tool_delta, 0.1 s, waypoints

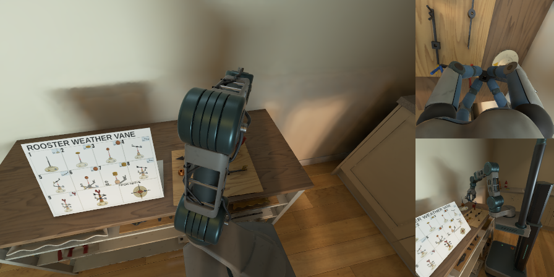R 79 548 553, -3 96 28, 40 -25 88, 22, tips 0 -21 156, 20 0 157, 0 20 157, -20 0 156. Base. Head -13 48. Camera 724, 0 75 67, 100 0 0

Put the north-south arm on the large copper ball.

R509527493495501453485t500511495i480500490m500480489r518500491 B500500500 E499500
